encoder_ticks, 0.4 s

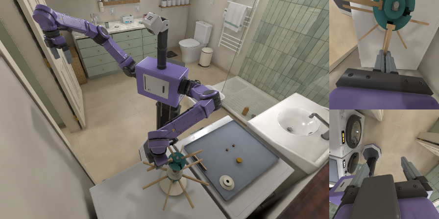R joints 169 37 27 63 68 159 114, 431 -413 580, 0 0 -100, 0 -100 0, 94. L joints 125 35 53 69 -25 -106 21, 602 283 310, 0 0 -100, 59 80 0, 7. Torso joints 823. Base. Camera 910 449 1022, -64 -31 -70, -46 89 4
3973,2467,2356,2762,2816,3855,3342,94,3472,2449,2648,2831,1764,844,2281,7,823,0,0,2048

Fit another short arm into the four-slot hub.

3973,2467,2356,2763,2816,3856,3342,94,3472,2459,2646,2847,1754,854,2277,0,823,0,0,2048
